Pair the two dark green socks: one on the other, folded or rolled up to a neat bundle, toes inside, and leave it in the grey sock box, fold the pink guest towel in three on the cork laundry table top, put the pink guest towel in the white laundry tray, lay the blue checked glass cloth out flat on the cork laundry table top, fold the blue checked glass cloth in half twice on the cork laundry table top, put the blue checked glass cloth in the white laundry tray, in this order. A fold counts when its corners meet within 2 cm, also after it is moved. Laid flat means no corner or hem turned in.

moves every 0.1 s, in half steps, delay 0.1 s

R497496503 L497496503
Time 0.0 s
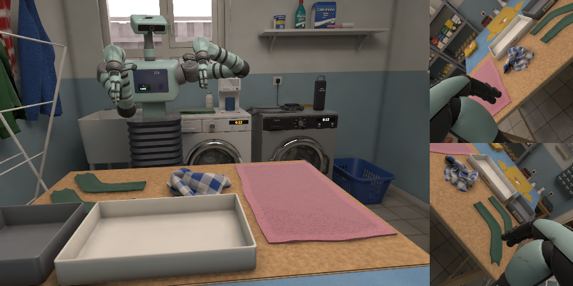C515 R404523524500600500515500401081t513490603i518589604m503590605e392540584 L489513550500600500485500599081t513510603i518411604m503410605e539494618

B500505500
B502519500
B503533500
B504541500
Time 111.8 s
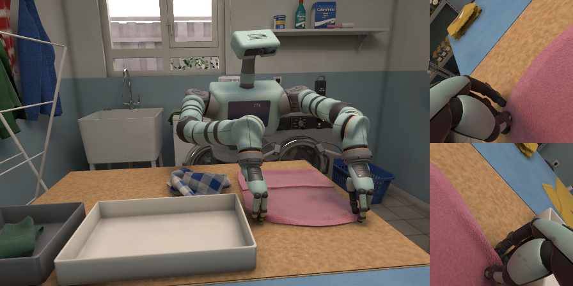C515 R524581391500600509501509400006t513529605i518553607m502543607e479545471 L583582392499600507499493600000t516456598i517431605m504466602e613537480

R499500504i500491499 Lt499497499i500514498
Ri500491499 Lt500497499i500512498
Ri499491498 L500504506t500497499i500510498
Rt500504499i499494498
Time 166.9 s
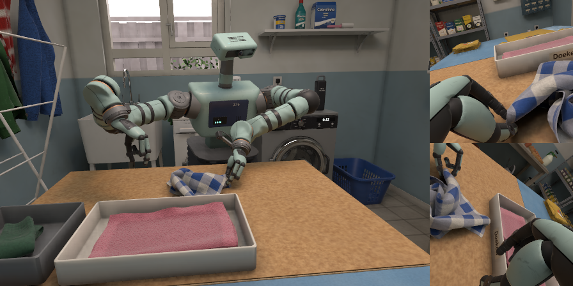C515 R448555419500600500586500448020t513517604i513563606m505537562e408540493 L509580439450581468468517593000t513470605i513451605m505463563e589527502

L503496501t500495500i501505500
Lt500495500i501505500
Lt500494500i501506499
Lt500493499i501507498
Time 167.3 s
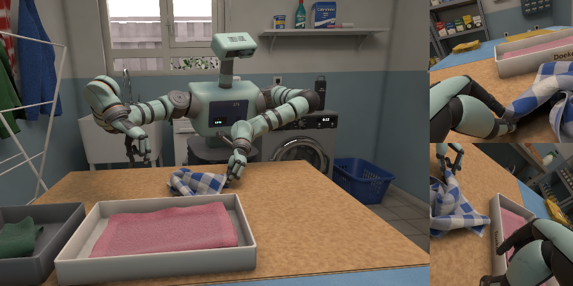C515 R448555419500600500586500448020t513517604i513563606m505537562e408540493 L509580439450581468468517593000t513467605i514454606m505463563e589527502

Li500505499
Lt501485495i502515494m500500498
Lt502476490i504524489m500500497
Lt504469486i506529485
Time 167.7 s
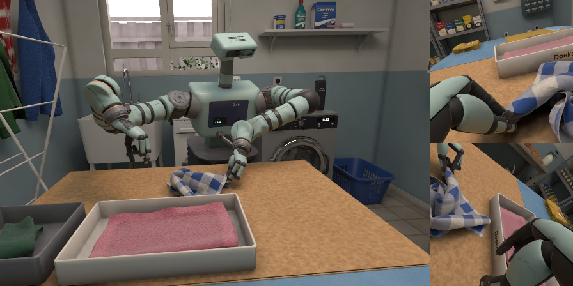C515 R448555419500600500586500448020t513517604i513563606m505537562e408540493 L509580439450581468468517593000t512467606i514455606m505463562e589527502

Lm500500497
Lm500500497
L503494503
L511486507501502497500m500500497
L521476511504506492500
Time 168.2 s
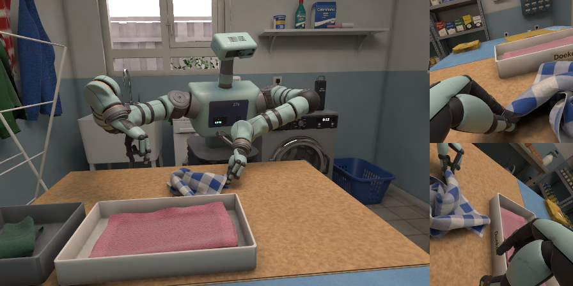C515 R448555419500600500586500448020t513517604i513563606m505537562e408540493 L509580439450581468468517593000t512465606i514455606m505463558e590527502

L526470514505508490500m500500497
L529466515505508490500
L533468520505510490500m500500498
L534470524506510487500m500499498e524456515
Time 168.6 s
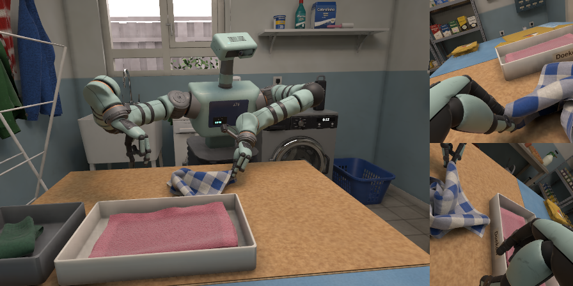C515 R448555419500600500586500448020t513517604i513563606m505537562e408540493 L515575441454585473474516595000t512465606i514454606m505463555e594520504

L537472527507510483500e521452516
L538474529507512483500e521458518
L536476529507512483500
L537478531508510480500
